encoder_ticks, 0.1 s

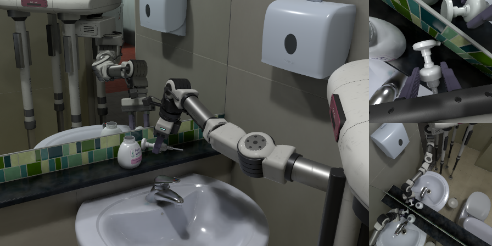R joints -75 89 63 36 121 85 -50, 633 674 974, 15 33 -93, 99 2 17, 41. Torso joints 614. Camera -627 295 1550, 91 21 -35, 23 -97 2
1193,3064,2770,2454,3420,3017,1481,41,614

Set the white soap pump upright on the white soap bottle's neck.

1115,3041,2763,2607,3424,2989,1477,31,614
